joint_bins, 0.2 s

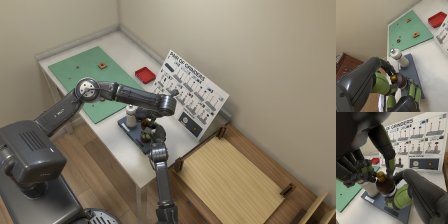R joints 53 20 -53 100 -130 54 -108, 519 92 109, -12 79 -61, 99 15 0, 41, tips 15 17 124, 24 73 125, 6 73 124, -10 43 56, -22 42 51. L joints 117 0 -120 60 113 -115 156, 517 97 182, 1 1 -100, 31 -95 0, 28, tips 15 -25 124, 24 -68 125, 6 -68 125, -10 -40 66, -21 -39 60. Torso joints 322. Base. Camera 82 -447 1113, 46 44 -78, 75 -65 7

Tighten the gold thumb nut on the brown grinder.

128 128 128 128 128 128 128 69 128 128 128 128 128 128 128 128 128 128 128 128 128 128 128 128 128 128 129 127 128 127 69 128 126 128 128 130 128 128 129 128 128 128 128 128 128 128 128 128 128 128
